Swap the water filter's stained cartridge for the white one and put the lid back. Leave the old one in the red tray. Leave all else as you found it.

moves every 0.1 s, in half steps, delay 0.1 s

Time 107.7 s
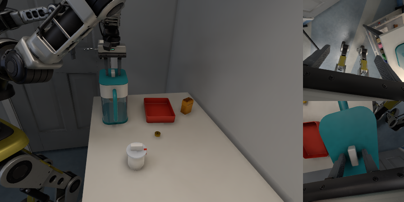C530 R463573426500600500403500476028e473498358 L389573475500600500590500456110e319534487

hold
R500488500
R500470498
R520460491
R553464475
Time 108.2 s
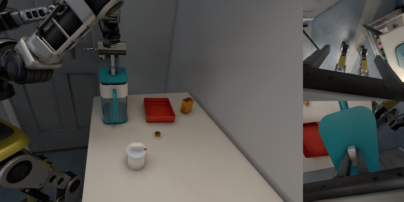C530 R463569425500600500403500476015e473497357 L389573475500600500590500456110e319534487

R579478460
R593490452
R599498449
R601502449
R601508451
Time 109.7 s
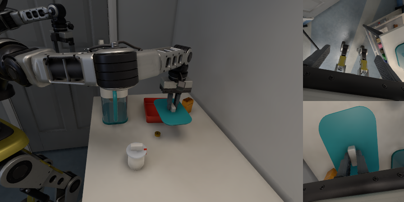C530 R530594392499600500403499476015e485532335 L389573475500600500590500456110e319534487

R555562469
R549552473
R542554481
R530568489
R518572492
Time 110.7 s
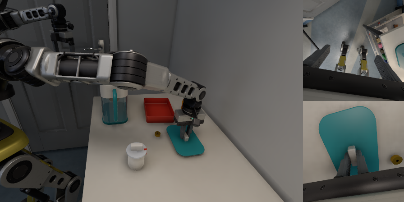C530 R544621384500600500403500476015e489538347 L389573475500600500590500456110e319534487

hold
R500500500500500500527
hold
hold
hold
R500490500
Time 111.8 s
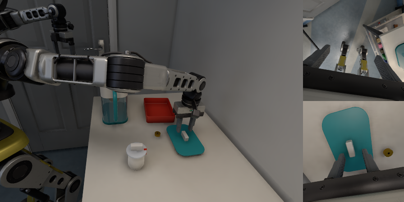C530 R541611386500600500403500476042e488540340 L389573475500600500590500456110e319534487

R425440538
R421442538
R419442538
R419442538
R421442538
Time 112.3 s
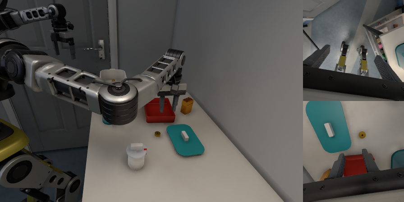C530 R522595396501600500403501476042e485552334 L389573475500600500590500456110e319534487

R421444540
R419444540
R419444540
R419444540
R417448542
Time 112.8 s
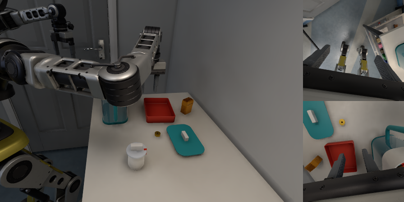C530 R501579406501600500403501476042e486539337 L389573475500600500590500456110e319534487

R413456544
R409466546e491430538
R405478548
R405492548
R411500544
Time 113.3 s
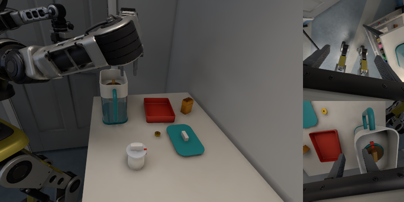C530 R478568418501600500403501476042e484519346 L389573475500600500590500456110e319534487

R427506536
R451508525
R476506513
hold
hold
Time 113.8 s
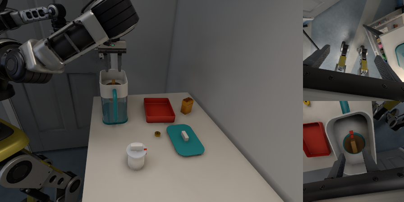C530 R463569426501600500403501476042e481508356 L389573475500600500590500456110e319534487

hold
R500522500
R500542500
R500554500
R500556500
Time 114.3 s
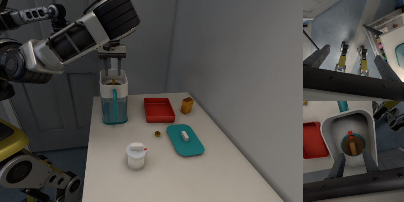C530 R462575426500600500403500476042e481509357 L389573475500600500590500456110e319534487

R500552500
R500542500
R500524500
Re506510498
hold
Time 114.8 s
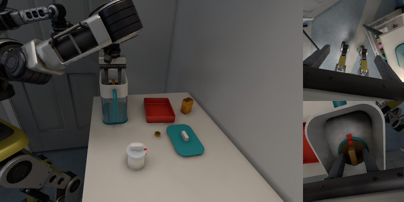C530 R462585426500600500403500476042e483511359 L389573475500600500590500456110e319534487

hold
R500500500500500500460
R500500500500500500460
R500500500500500500471
hold
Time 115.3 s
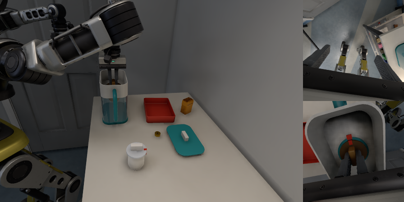C530 R462585426500600500403500476013e484513359 L389573475500600500590500456110e319534487

R500494500
R500474500
R500448500
R500420500
R500400500
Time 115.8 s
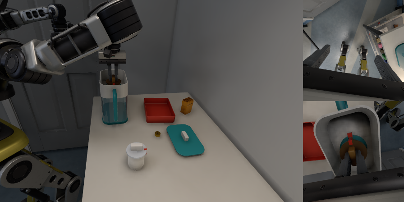C530 R462578426500600500403500476013e483511358 L389573475500600500590500456110e319534487

R500390500
R504392500
R526404505
R552424507e494492504
R580468510
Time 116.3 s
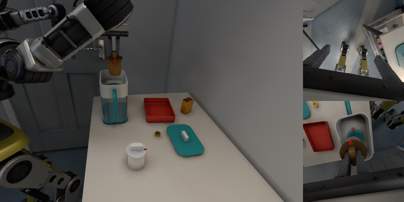C530 R466551426500600500403500476013e478503355 L388573475500600500590500456110e319534487

R596512512
R596544512
R586564512
R576580512
R568588510
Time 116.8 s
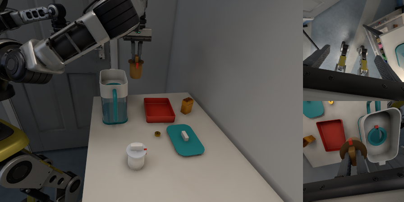C530 R489558429499600500403499476013e481508358 L389573475500600500590500456110e319534487

R564590510
R560592508
R560592508
R560588510e515536520
R550574507
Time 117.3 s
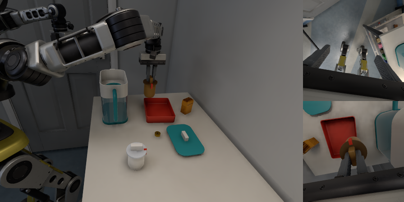C530 R506582431500600500403499476013e486517362 L389573475500600500590500456110e319534487

R536556505
R520528503
R506508502
hold
R498500500
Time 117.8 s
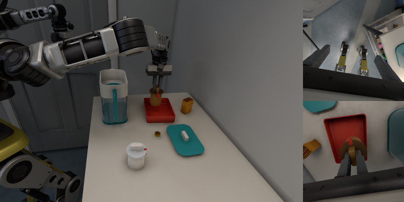C530 R513592432500600500403500476013e488522366 L389573475500600500590500456110e319534487

R500502500
R500518500
R500536500
R500546500
R500546500
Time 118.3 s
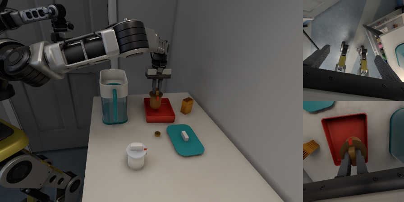C530 R513597432500600500403500476013e488523367 L389573475500600500590500456110e319534487

R498540500
R498530500
R500516498
hold
hold
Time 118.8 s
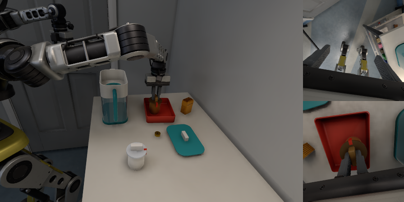C530 R513605432500600500403500476013e489525369 L389573475500600500590500456110e319534487

hold
R500504500500500500529
hold
hold
hold
R500484500
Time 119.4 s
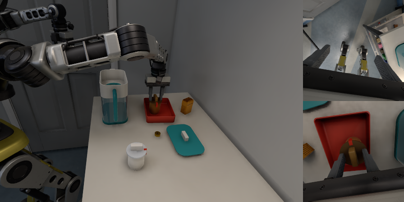C530 R513605432500600500403500476042e489525369 L389573475500600500590500456110e319534487

R500460500
R500432500500494500500
R500408500500480500500
R500394500500470500500e492476486
R500390500500466500500
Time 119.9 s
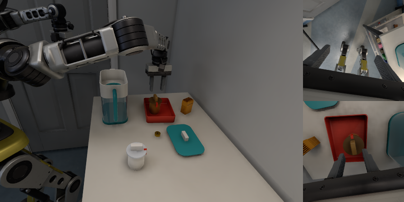C530 R513589432500600500406500467042e488521366 L389573475500600500590500456110e319534487

R500392494500466500500
R496392484500466500500
R491408460498466500500
R486434432498466500500
R482464408498466500500
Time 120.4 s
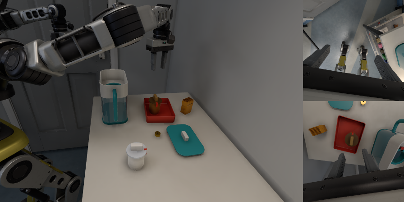C530 R511562426500600500421500439042e485514361 L389573475500600500590500456110e319534487

R479486393500466500500e508566404
R480500409500472500500
R487504444498482502500
R493504470498490502500
R495502476498492500500
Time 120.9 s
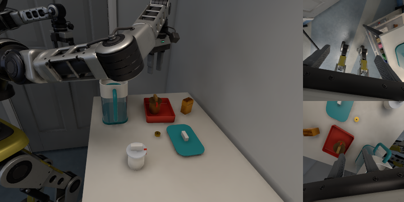C530 R507559405500600501438500422042e486528341 L389573475500600500590500456110e319534487

R495502474498492500500
R495500474498492500500
R495500476500494500500
R495500476500492500500e496516484
R495502476500492500500e493504480
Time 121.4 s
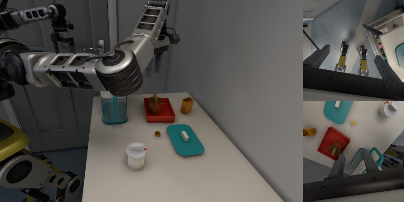C530 R506559399500600501443500418042e486535337 L389573475500600500590500456110e319534487

R495500476500492500500e491496480
R495500474500492500500e489498476
R495498472498492500500e489496478
R495500472498492500500e487498474
R495502474500490500500e481484469
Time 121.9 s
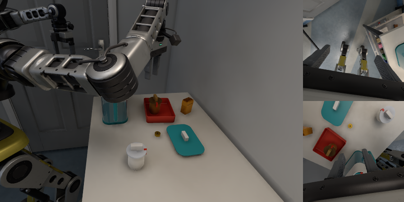C530 R504559392500600500450500413042e483536331 L389573475500600500590500456110e319534487

R495500472500492500500
R493500472500492500500
R493500470500490500500e469466467
R489500446500482500500e443448447
R482502414500472500500e412432428
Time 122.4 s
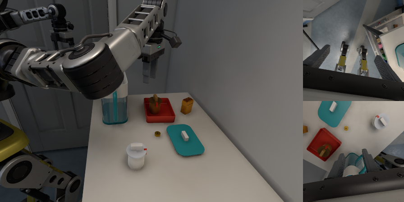C530 R502559384500600500458500409042e477529323 L389573475500600500590500456110e319534487

R479514397500468500500e398444425
R479532399500466500500e408480434
R482558416500466502500e429514444
R488580432500466502500e451536455
R489594446498466500500e463538465
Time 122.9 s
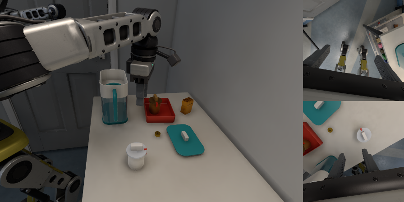C530 R497569360500600501487501401042e454521305 L389573475500600500590500456110e319534487

R491598458498466500500
R493584466498470500500
R495566474500476500500
R496538484500486500500
R498514494
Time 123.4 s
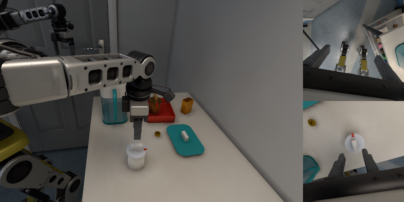C530 R495590350499600500514500401042e446528298 L389573475500600500590500456110e319534487

hold
hold
R502518500500502500500
R502538500500504500500
R502550500500506500500
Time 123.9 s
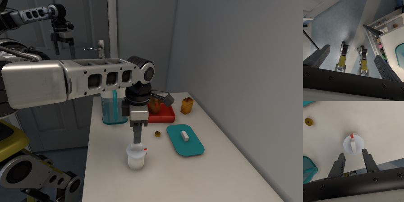C530 R495594350499600500514500401042e446528298 L389573475500600500590500456110e319534487

R502552500
R502548500e512512502
R502538500e508510500
R500522500e504506500
hold
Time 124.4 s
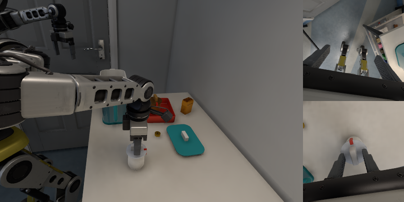C530 R496606350499600500511500401042e449530299 L389573475500600500590500456110e319534487

R500500500
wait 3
R500500500500502500460
R500500500500502500460
R500500500500500500474
hold
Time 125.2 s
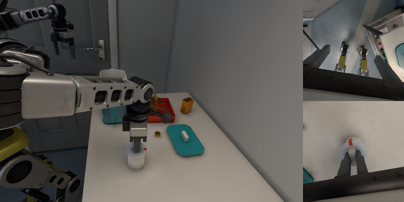C530 R496606349500600500511500401013e449531299 L389573475500600500590500456110e319534487

R500486500
R500464502
R496440510500508500500
R487422528500520500500
R479414543500530500500e506488506
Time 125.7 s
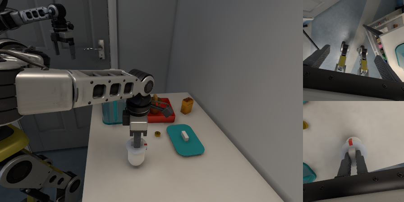C530 R495599350500600500509500400013e448529298 L389573475500600500590500456110e319534487

R475416555500536500500e520492513
R474418559500540500500
R474418559500542500500
R474418559500542502500
R474420559502542502500
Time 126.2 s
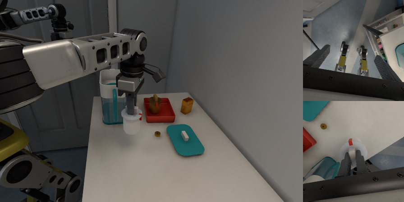C530 R489576364501600500476500403013e453525302 L389573475500600500590500456110e319534487

R474422561502542500500
R472424563500542500500e533458545
R470432569500542500500e525438553
R466444581502542500500e520434561
R462460589502542500500e518436566
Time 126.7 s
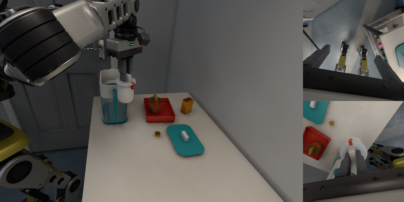C530 R482556381500600499441499420013e462515313 L389573475500600500590500456110e319534487

R460478593502542500500
R460492595502542500500e508438578
R460502597502542500500
R460508597502542500500e498444588
R460508597502542500500e508464590
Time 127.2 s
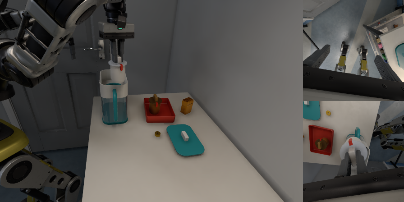C530 R471550405500600499415500448013e465498334 L389573475500600500590500456110e319534487

R464508587502538500500e514482582
R472506571502530500500e512490568
R483504546502520500500e507494542
R493500522
hold
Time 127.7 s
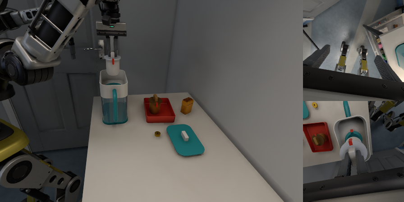C530 R463552425500600499403499476013e467492354 L389573475500600500590500456110e319534487

hold
hold
hold
R500500498
hold
hold
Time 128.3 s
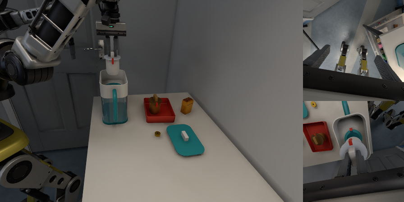C530 R462552426500600500403500476013e467492354 L389573475500600500590500456110e319534487

hold
R500524500e516516500
R500548500e530528503
R502564500e530528507
R502566502
R500562502
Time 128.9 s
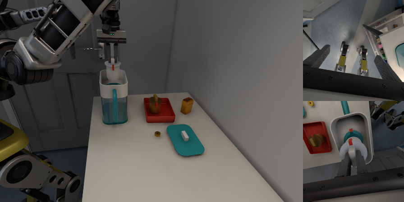C530 R463561426500600500403500476013e472496355 L389572475500600500590500456110e319534487

R498556500
R500552500
R500552500
R500550500
R500544500
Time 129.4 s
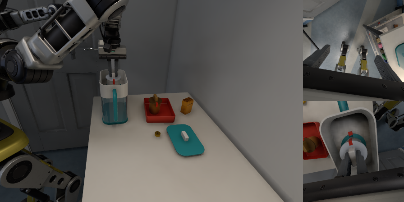C530 R463577426500600500403500476013e475499359 L389573475500600500590500456110e319534487

R500538500
R500534500
R500520502
hold
hold
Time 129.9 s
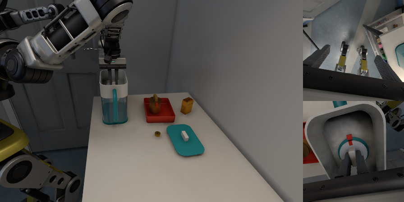C530 R463586426500600500403500476013e476501362 L389572475500600500590500456110e319534487

hold
R500506500500500500529
hold
hold
R502502500
R502488500
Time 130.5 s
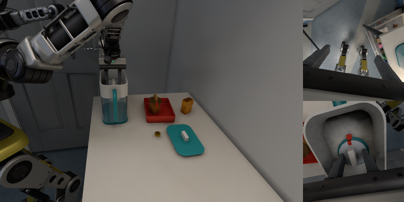C530 R462586426500600500403500476042e476501362 L389573475500600500590500456110e319534487

R502464500
R506436496
R516416490
R541424479
R569456466
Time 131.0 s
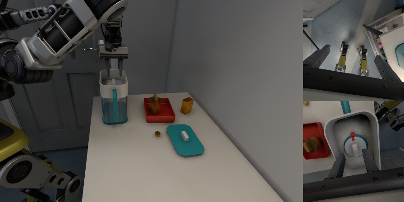C530 R465572425500600500403500476042e475499356 L389573475500600500590500456110e319534487

R589486454
R597500450
R597510450
R595520450
R593532450
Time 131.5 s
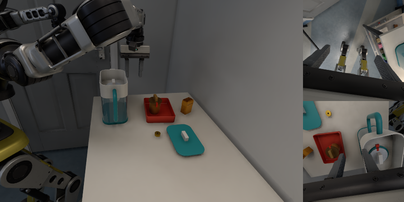C530 R489569413499600500403499476042e478510342 L389573475500600500590500456110e319534487

R591542452
R587552456
R585558458
R583562458
R581564458
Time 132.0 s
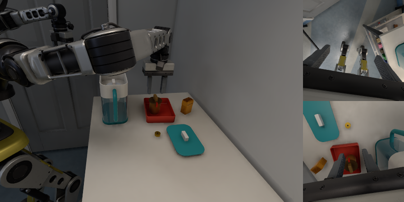C530 R512581401499600500403499476042e482523335 L389573475500600500590500456110e319534487

R581562458
R581562458
R575558462
R565550468
R557544471
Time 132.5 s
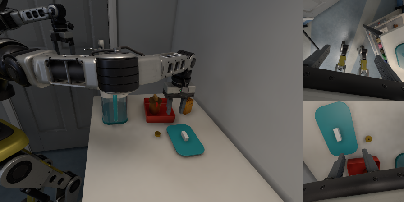C530 R532597390499600500403499476042e485534336 L389573475500600500590500456110e319534487

R553540471
R549538475
R536526485
R518512494
hold
